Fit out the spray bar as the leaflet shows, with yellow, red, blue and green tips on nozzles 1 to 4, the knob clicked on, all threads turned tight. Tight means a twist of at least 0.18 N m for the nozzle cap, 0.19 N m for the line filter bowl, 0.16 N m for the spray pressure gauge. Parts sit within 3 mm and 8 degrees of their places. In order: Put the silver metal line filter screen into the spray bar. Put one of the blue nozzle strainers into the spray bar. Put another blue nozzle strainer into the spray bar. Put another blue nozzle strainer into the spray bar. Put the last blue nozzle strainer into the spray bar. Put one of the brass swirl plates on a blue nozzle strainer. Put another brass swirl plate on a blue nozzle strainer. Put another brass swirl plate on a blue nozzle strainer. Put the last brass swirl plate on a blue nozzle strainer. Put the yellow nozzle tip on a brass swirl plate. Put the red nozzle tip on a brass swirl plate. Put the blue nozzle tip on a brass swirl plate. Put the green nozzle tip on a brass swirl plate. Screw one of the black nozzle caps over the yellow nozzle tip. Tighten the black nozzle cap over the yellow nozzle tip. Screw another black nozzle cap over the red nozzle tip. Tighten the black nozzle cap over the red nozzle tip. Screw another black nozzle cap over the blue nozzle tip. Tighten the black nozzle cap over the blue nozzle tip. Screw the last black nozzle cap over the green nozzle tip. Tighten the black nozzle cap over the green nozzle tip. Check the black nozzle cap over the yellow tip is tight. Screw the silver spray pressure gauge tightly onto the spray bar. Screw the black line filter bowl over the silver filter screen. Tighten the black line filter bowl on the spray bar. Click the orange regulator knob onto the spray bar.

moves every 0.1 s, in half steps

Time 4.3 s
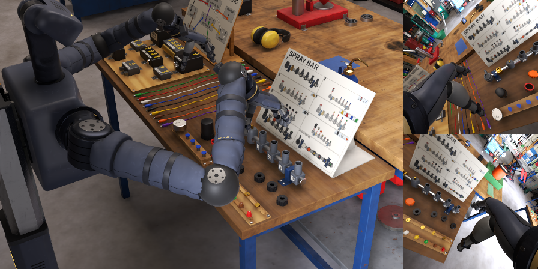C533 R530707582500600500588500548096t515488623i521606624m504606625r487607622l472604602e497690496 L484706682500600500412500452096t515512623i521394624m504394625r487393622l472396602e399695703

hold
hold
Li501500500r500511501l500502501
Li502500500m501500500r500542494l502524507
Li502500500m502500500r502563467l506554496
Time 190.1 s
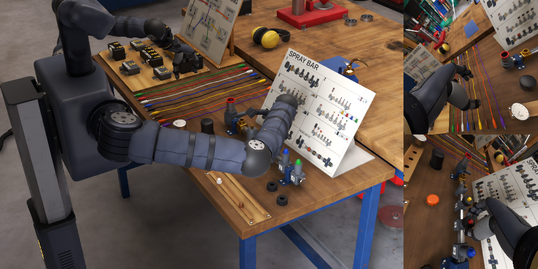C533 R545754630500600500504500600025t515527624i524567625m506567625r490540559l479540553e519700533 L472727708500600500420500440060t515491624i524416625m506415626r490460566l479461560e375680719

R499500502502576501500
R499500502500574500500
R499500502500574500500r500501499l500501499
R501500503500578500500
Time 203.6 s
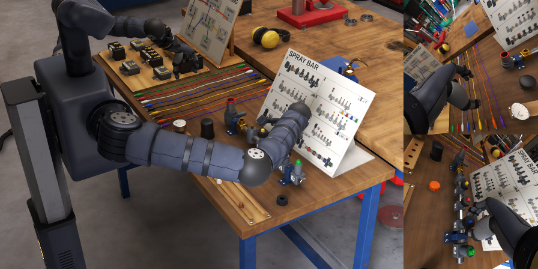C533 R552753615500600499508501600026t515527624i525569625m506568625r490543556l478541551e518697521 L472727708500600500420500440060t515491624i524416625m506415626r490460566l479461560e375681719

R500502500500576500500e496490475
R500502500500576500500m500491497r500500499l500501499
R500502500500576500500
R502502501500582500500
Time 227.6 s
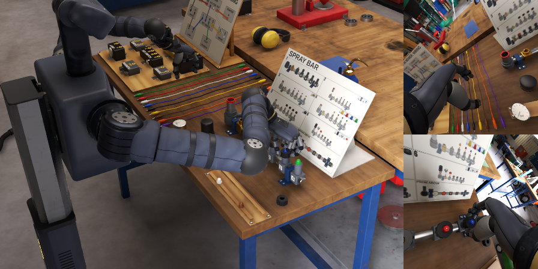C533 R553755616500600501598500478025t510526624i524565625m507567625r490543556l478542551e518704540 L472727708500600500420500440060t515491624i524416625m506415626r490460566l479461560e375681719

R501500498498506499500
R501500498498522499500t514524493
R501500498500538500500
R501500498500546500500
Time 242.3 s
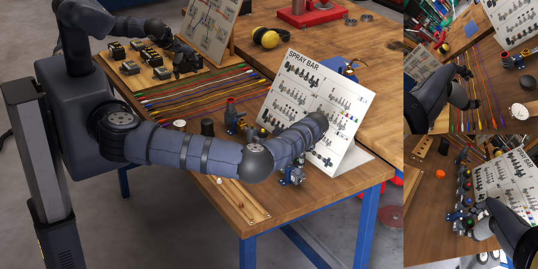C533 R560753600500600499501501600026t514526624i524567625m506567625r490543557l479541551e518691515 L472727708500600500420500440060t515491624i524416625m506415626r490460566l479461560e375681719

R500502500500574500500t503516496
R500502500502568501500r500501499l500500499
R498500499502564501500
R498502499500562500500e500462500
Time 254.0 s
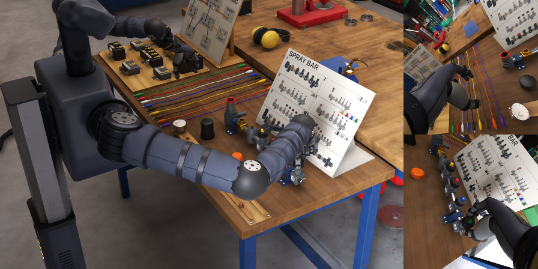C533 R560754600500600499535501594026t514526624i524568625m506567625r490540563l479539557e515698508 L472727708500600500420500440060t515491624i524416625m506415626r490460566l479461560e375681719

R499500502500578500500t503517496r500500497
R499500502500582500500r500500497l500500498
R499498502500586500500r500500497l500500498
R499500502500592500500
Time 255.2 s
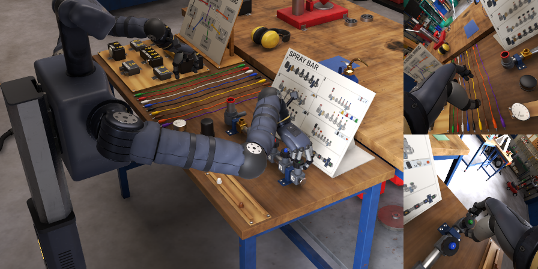C533 R560754600501600501571500429028t513524624i524567625m506567625r490541557l478541551e517707541 L472727708500600500420500440060t515491624i524416625m506415626r490460566l479461560e375681719

R502498501499434502500t501498500i500503500m500502499
R500500500499400502500t501498500m500502500
R499500497500390500500m500501500e495480399
R497500497500388500500
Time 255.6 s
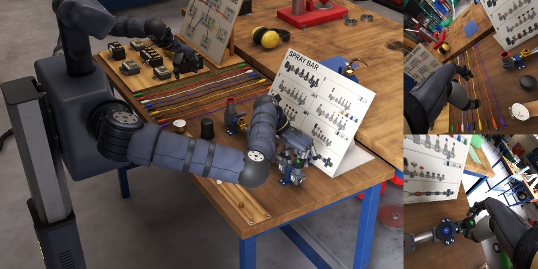C533 R561754600500600500599500485033t514522624i524570625m506569625r491540558l478540552e518704525 L472727708500600500420500440060t515491624i524416625m506415626r490460566l479461560e375680719

R499500497499386502500
R498500499500392500500m500501500r500500501l501500501e485478427
R500500500502404501500t501500500r499500503l501499502
R501500498502412501500i500501500m500501500r499499504l500499505e493476466
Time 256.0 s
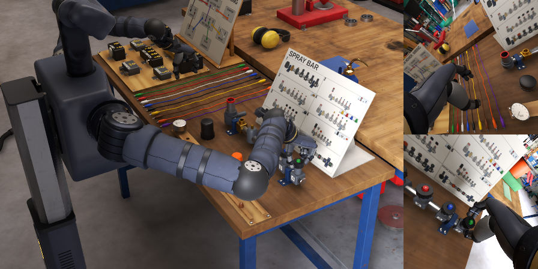C533 R560754600500600499581501559034t514522624i524570625m506570625r491540559l479539553e515699510 L472727708500600500420500440060t515491624i524416625m506415626r490460566l479461560e375681719

R501500498502418501500
R503496499502424501500r500501504l500500503
R503498499502426501500r500501504l501500502
R502500501502424501500l501500502
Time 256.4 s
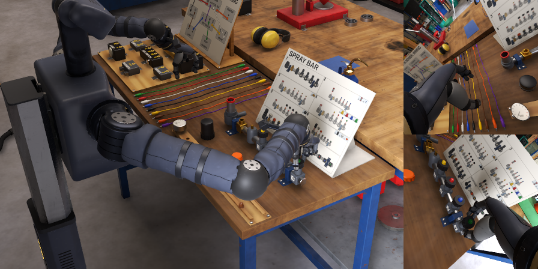C533 R560754600500600499535501594034t515522624i524571625m506571625r490540564l479539558e515697508 L472727708500600500420500440060t515491624i524416625m506415626r490460566l479461560e375680719

R502500501502420501500
R501498503502422501500t500505500i500497500m500497500r500500501e512526553
R499498502500454500500i500496500m500496500
R497500501500488500500t500505500i500496500m500496500
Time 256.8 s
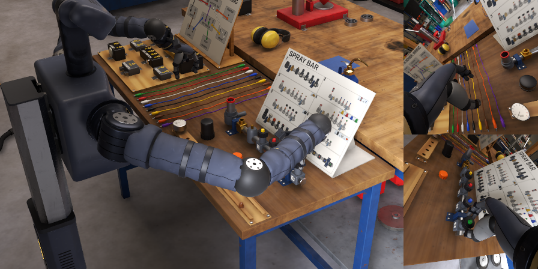C533 R560754600500600500487500599030t515524625i524569625m506568625r490540566l479539559e516701516 L473727708500600500420500440060t515491624i524416625m506415626r490460566l479461560e375681719

Rt500500499i500496500m500501500
Rt501506499i500499500m500499500
Rt501512497i499497499m500495498r500500498l500501498
Rt502517496i499494498m500493498r500500497l501500497
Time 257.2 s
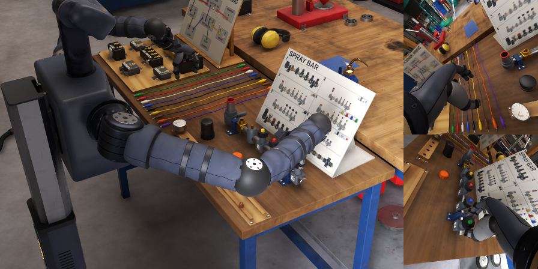C533 R560754600500600500487500599028t515525624i524567625m507568625r490540565l479539558e516701516 L473727708500600500420500440060t515491624i524416625m506415626r490460566l479461560e375681719

R500500500500506500500t501513497i499495498m500495498r500500497l501500497
R500500500500534500500i499495499r500500497l501500497
R500500500498564499500r500500497
R500500500498576499500r500500497l500500498
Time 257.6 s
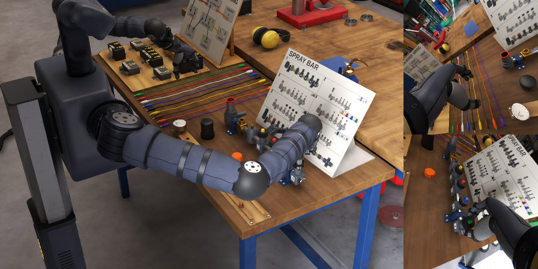C533 R560754600500600499519501598027t514525624i524567625m507568625r490540561l479539555e515700511 L472727708500600500420500440060t515491624i524416625m506415626r490460566l479461560e375681719

R500500500500578500500t502514497i499494499m499494499r500500497l500500498
R500500500502578501500t502516496i499493498m499493498l500500498e493502483
R500502500500580500500t502518496m499492498r500501497l500501498
R500502500500584500500i499493498
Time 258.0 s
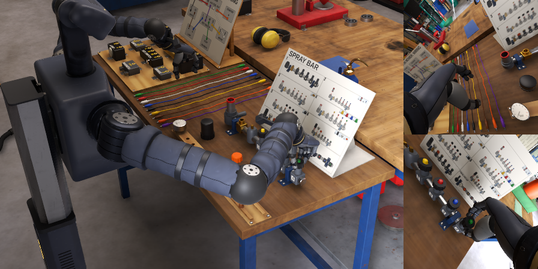C533 R560754600500600500570501572026t514526624i524567625m506567625r490541558l479540552e514700507 L472727708500600500420500440060t515491624i524416625m506415626r490460566l479461560e375681719

R502500501500590500500l500501499
R502500501500598500500i499492498r499501499l500501499
R502500501498608499500
R502500501498612499500e518518591
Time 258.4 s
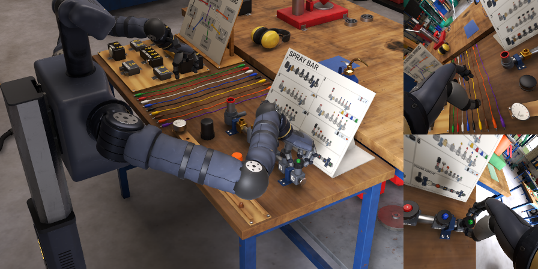C533 R560754600500600501600500506026t514526624i524567625m505567625r490542556l478541551e516704517 L472727708500600500420500440060t515491624i524416625m506415626r490460566l479461560e375681719

R502500501498614499500t503517495r500502499l500501500
R502500501498614499500
R502500501497610501500t503515496i499494498m500494497e500514606
R500500500497572501500t502506499i500498499m500497499r500499500
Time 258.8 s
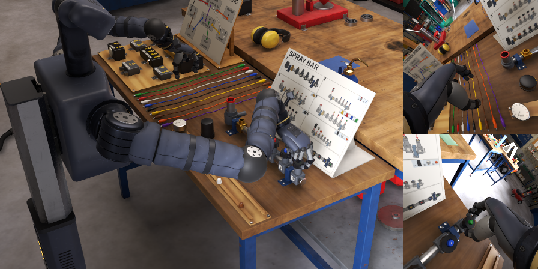C533 R560754600500600501574500433026t513526624i524567625m505567625r490543556l478542551e517708538 L472727708500600500420500440060t515491624i524416625m506415626r490460566l479461560e375681719

R500500500497522501500t501500500i500501500m500501500l500499500
R501500498499464502500t501498500i500502500m500502500
R501500498499418502500t501497500i500503500m500503500
R499502497500394500500i500503500e500478401
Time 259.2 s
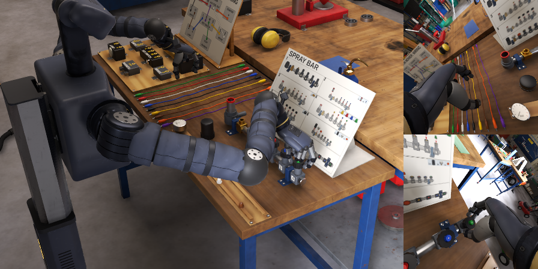C533 R561754600500600500593500463033t514522624i524570625m505570625r490542556l478541551e517707534 L472727708500600500420500440060t515491624i524416625m506415626r490460566l479461560e375681719

R499502497500388500500i500501500
R499500497499386502500
R499500497499388502500
R498500499502396501500r500499502l501500501e485474432
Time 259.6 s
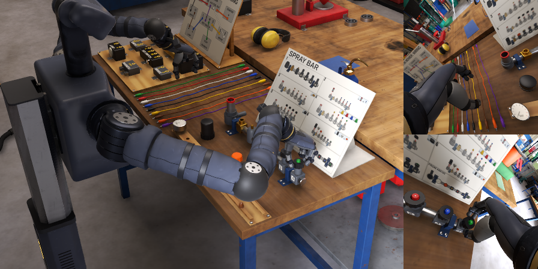C533 R560754600500600499594500534034t514522624i524570625m505571625r490542556l478541551e515703514 L472727708500600500420500440060t515491624i524416625m506415626r490460566l479461560e375681719

R498500499502406501500t501500500i500501500m501500500r500499504l501499505
R501498498502412501500l500499504
R503500499501418503500r500499506l500499502
R504498499502422501500l501498503
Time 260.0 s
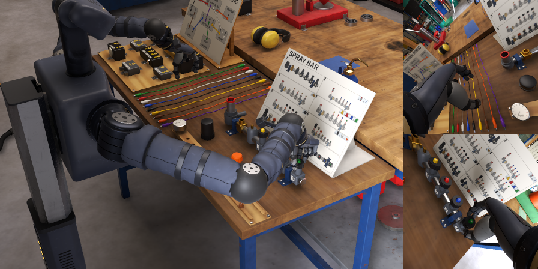C533 R560754600500600499547501588034t515522624i524571625m506571625r490540562l478540555e514699507 L472727708500600500420500440060t515491624i524416625m506415626r490460566l479461560e375681719

R502498501502422501500t500501500r500500504
R500500500502420501500r500500502
R501500503502418501500m500499500r500500502l500501503
R499500502502438501500t500505500i500496501m500495500l500501502
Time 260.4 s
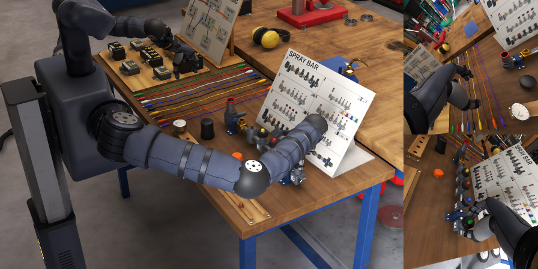C533 R560754600500600500497500600034t515522624i524571625m506571625r490540565l479538558e516701514 L472727708500600500420500440060t515491624i524416625m506415626r490460566l479461560e375681719

R500500500
R501500498500498500500t501500500i500495500m500495500
R498500499498506499500t500502500i500498500m500499500
R500500500498526499500t500509498i499496499m500497499r500500499l500500499
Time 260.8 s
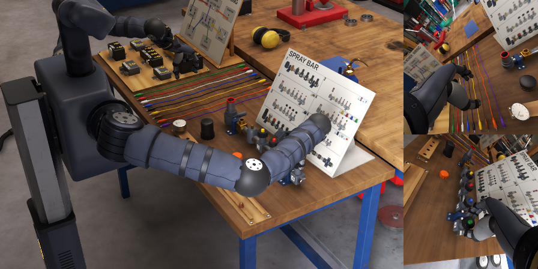C533 R560754600500600500489500599029t515523625i524568626m506567626r490540566l479539559e516702517 L472727708500600500420500440060t515491624i524416625m506415626r490460566l479461560e375681719

R501500498500556500500t501516496i499493498m500494497r500500497l501500497
R499500497500576500500t502520495i499491498m500492497
R498500499501580498500t503518495r500500497l501501497
R498500499500578500500i498490498m499491497r500500497
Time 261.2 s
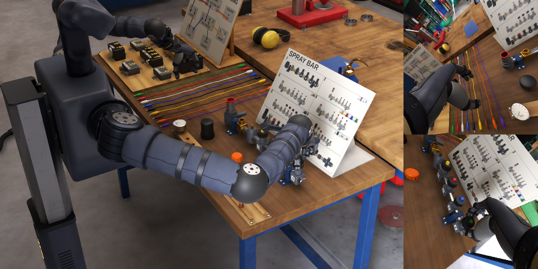C533 R560754600500600500542500591026t513526624i525567626m507567625r490540562l479540556e514700508 L472727708500600500420500440060t515491624i524416625m506415626r490460566l479461560e375681719

R499500502500578500500i498490497r500500497l500500498
R499500502500582500500r500500497l500500498
R499500502501584498500
R500500500498590499500t504518495r500501497l500501498
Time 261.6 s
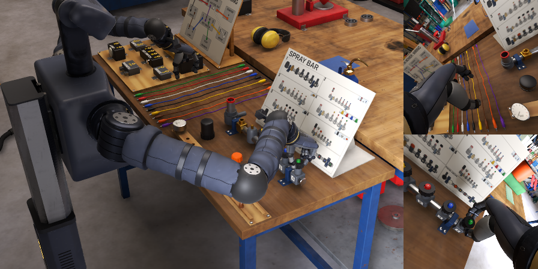C533 R560754600500600501586500550026t514526624i524567626m506566625r490540559l479540553e514700509 L473727708500600500420500440060t515491624i524416625m506415626r490460566l479461560e375681719

R499500502498602499500
R499500502498610499500
R501498503498614499500r500501499l500501499
R501500503498614499500e510518607
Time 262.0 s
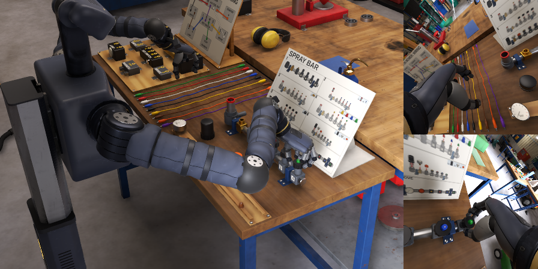C533 R560754600500600501596500472026t514525624i524567625m506566625r490541557l478541552e517706525 L472727708500600500420500440060t515491624i524416625m506415626r490460566l479461560e375681719

R501498503498614499500
R499498502497590501500t503510498i499495499m500496499
Rt501501500i500499500m500499500
R500498500498486499500t501499500i500502500m500501500
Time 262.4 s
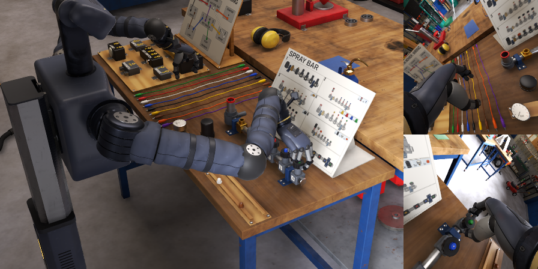C533 R560754600500600500572500431028t513524624i524567626m506567626r490542557l478541552e517708541 L473727708500600500420500440060t515491624i524416625m506415626r490460566l479461560e375681719

R500498500500434500500t501498500i500503500m500502500e506484441
R500500500499400502500t501498500i500503500m500503500
R498500499499390502500t500498500
R499500497500388500500e490478401
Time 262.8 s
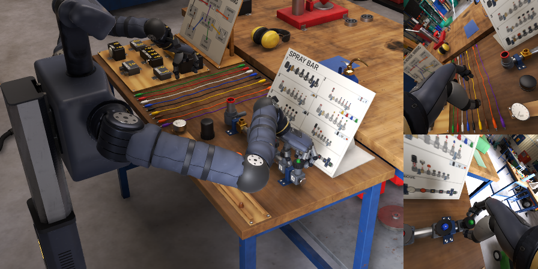C533 R560754600500600500600500495034t514521624i524571626m506570626r490542557l478541552e517705525 L472727708500600500420500440060t515491624i524416625m506415626r490460566l479461560e375681719

R501500498500386500500t500501500i500501500m500501500r500499502l500499501
R500498500500392500500m500501500l501497503
R500498500502402501500t501501500r500499506l500498505e488472447
R501500498502410501500m501501500r500499504l500500504
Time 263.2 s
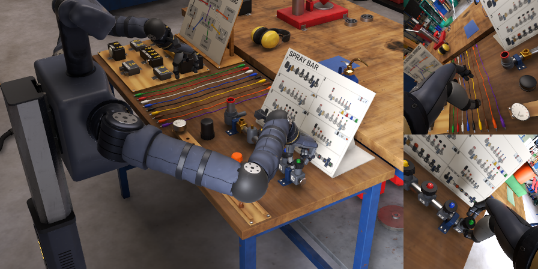C533 R560754600500600499575501566034t514522624i524571626m506571626r491540561l478539556e515700510 L472727708500600500420500440060t515491624i524416625m506415626r490460566l479461560e375681719

R503500499502416501500l500500503
R503500499502420501500r500500502
R503498499502422501500l500500502
R502498501502422501500r500500502
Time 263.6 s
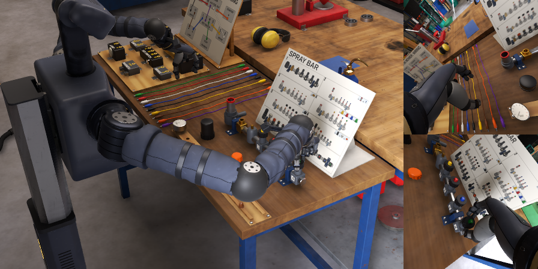C533 R560754600500600499526501597034t515522624i524571626m507571626r491540564l478539558e514699509 L472727708500600500420500440060t515491624i524416625m506415626r490460566l479461560e375680719

R500498500502418501500r499500502l501500502
R499500502500412500500
R499500502500402500500
R499500502500408500500t500505500i500494500m500494500
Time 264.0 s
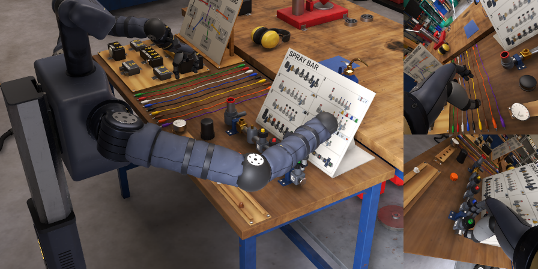C533 R560754600500600500460500592034t515523624i524571626m507571626r490540566l479539560e517702522 L472727708500600500420500440060t515491624i524416625m506415626r490460566l479461560e375680719

R499498502500448500500
R500498500500488500500t500502500i500494500m500494500
Ri500498499m500498499
Rt500509498i499495499m499496498l500500499
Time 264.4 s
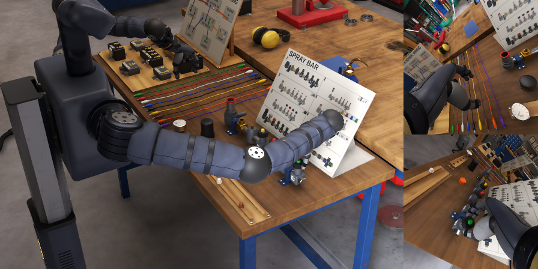C533 R560754600500600501448499586029t515523625i524567626m507567626r490540566l479539560e518702529 L472727708500600500420500440060t515491624i524416625m506415626r490460566l479461560e375680719

Rt501515496i499492498m499493497r500500497l500500497
Rt501519495i498490497m500490496
Rr500500497l501500497
Ri498490497r500500497l501501497
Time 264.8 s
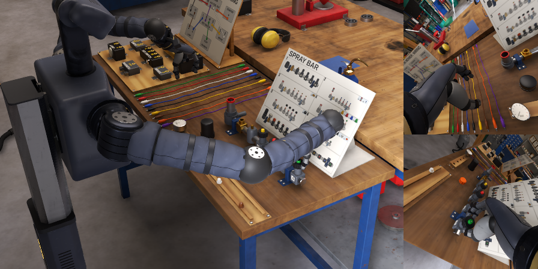C533 R560754600500600500449500586026t516525624i524566625m507566625r490540562l479539556e518702529 L472727708500600500420500440060t515491624i524416625m506415626r490460566l479461560e375680719

R501498498
Rr500501497l500501498
hold
Rr500501497l500500498
hold
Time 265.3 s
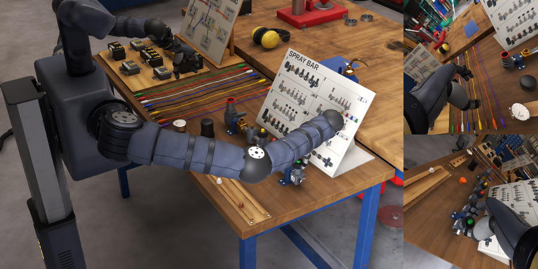C533 R560754600500600500449500586026t516525624i524566625m507566625r490541558l478540553e518702529 L472727708500600500420500440060t515491624i524416625m506415626r490460566l479461560e375680719

Rt501518495r500501498l500501498
R501498498498532499500t501523493i498488496m499488495
R501500498498574499500i498487496r500501499
R501498496501594498500m499488496r500502499e481494407
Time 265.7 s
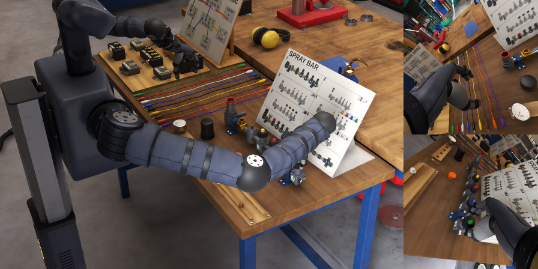C533 R560754600500600499481501598025t515526624i524566625m506566625r490542556l478541551e517702521 L472727708500600500420500440060t515491624i524416625m506415626r490460566l479461560e375680719

R501498496503592499500
R503500499502586501500
R503500499500582500500
R501500498500578500500e491502478
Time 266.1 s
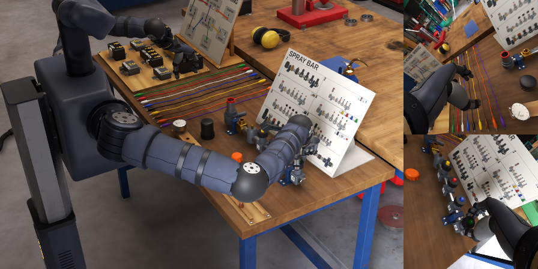C533 R560754600500600499542501591025t515526624i524566625m506566626r490543556l478541551e514699509 L472727708500600500420500440060t515491624i524416625m506415626r490460566l479461560e375681719

R500500500500578500500e489532494
R501500498500586500500e492542510
R501500498501594498500
R501498498499588497500
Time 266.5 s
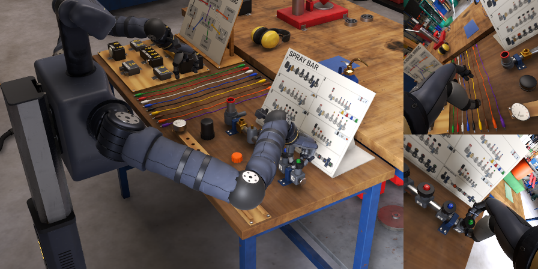C533 R560754600500600500588500548025t513526624i524566625m506566626r490543556l478541551e513706510 L472727708500600500420500440060t515491624i524416625m506415626r490460566l479461560e375681719

R503498499498572499500
R503500499500564500500t506523493m500488495
R499500497500490500500
hold
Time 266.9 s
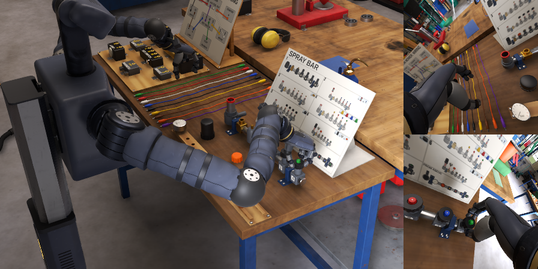C533 R560754600500600500595500533025t514525624i524565625m506566625r490543556l478541551e514709515 L473727708500600500420500440060t515491624i524416625m506415626r490460566l479461560e375681719

hold
hold
hold
R500500500500518500500
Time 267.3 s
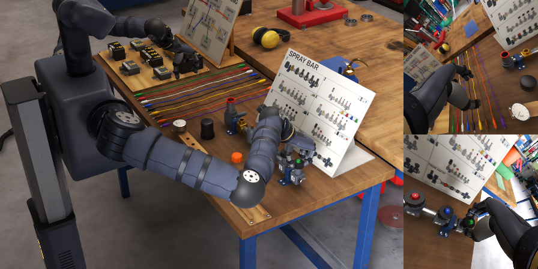C533 R560754600500600500595500533025t515525624i524566625m506566625r490543556l478541551e513708513 L473727708500600500420500440060t515491624i524416625m506415626r490460566l479461560e375681719

R500500500500536500500
R500500500500544500500
R501500498500546500500t508523493e507504534
R499500497500546500500
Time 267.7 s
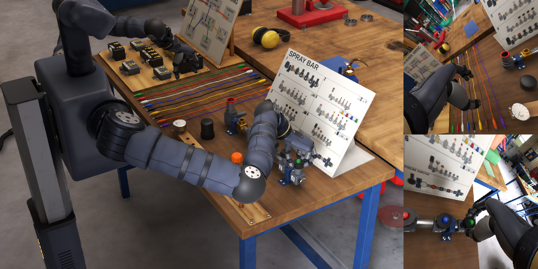C533 R560754600500600501600500501025t510526624i525565625m506567626r490543556l478541551e515710520 L472727708500600500420500440060t515491624i524416625m506415626r490460566l479461560e375681719

R499500497500546500500
R499500497500544500500t512523493
R499500497497542501500
R499500497497528501500t515523493m499486494
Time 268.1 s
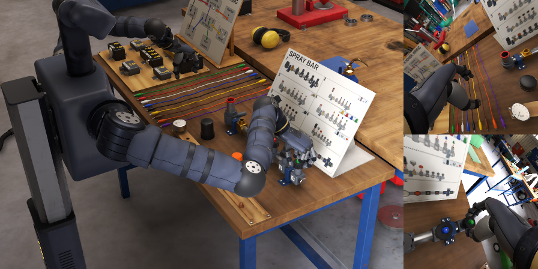C533 R560754600500600500596500472025t509526624i525565625m507567626r490543556l478541551e515712528 L473727708500600500420500440060t515491624i524416625m506415626r490460566l479461560e375681719

hold
hold
Rt514524493i497486496m500489496
Rt511518495i497489497m500492497
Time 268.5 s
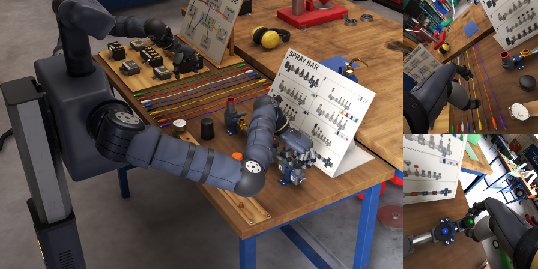C533 R560754599500600500595500470024t511526624i525566625m506565625r490543556l478541551e515712529 L473727708500600500420500440060t515491624i524416625m506415626r490460566l479461560e375681719

R499498502500496500500t504506499i499496499m500497499
R501500504500490500500t500499500i500501500m500501500 L499500502
R501500504500486500500t500498500i500502500m500502500
R499500502502488501500t501497500i500503500m500503500 L500500500
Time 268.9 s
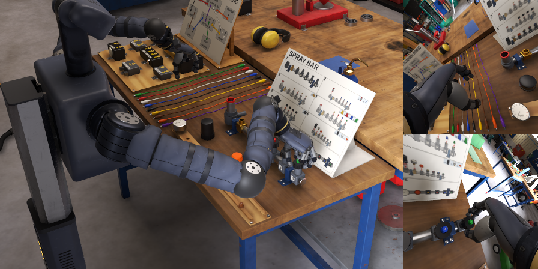C533 R560754600500600500597500476029t510524624i525567626m506567625r490543556l478541551e515712528 L472727708500600500420500440060t515491624i524416625m506415626r490460566l479461560e375681719

R499500502502492501500t501497500i500504500m500504500
Rt502494500i500507500m500508500r500498504l500499501
Rt503496500i499506500r500499504l501498506
Rm500504500r500498507
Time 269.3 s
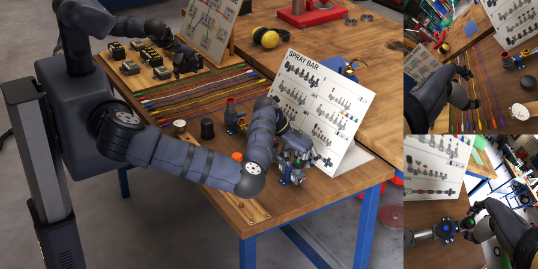C533 R560754600500600500598500480042t513518624i524575626m506575625r490542560l479540555e515712527 L472727708500600500420500440060t515491624i524416625m506415626r490460566l479461560e375681719

Rl500499502
Rt501500500r500499505l500500502
R500488500t501496500i500504500m500504500r500500502
R500466500r500500502e507480498
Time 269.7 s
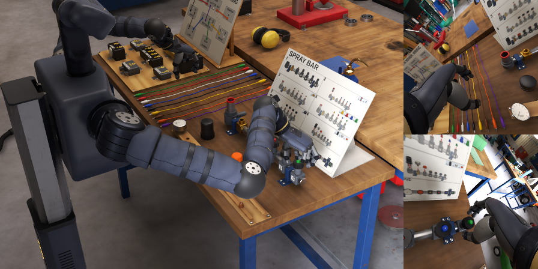C533 R560753600500600500598500479046t515516624i524578626m506578625r490540565l478539558e515711527 L473727708500600500420500440060t515491624i524416625m506415626r490460566l479461560e375681719

R495456490500496500500l500500502
R487464470500490500500
R478476446500484500500
R468482419500484500500
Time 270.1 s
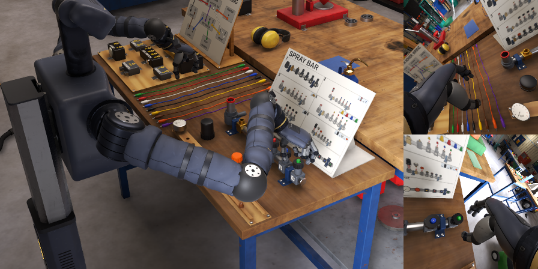C533 R557745592500600500599500488050t515514624i524579626m506579625r490540566l478539560e515707518 L473727708500600500420500440060t515491624i524416625m506415626r490460566l479461560e375681719

R462484400500484500500
R458488395500482500500
R457492397499482502500 L496508492500498500500
R457494397499484502500 L492522480500492500500
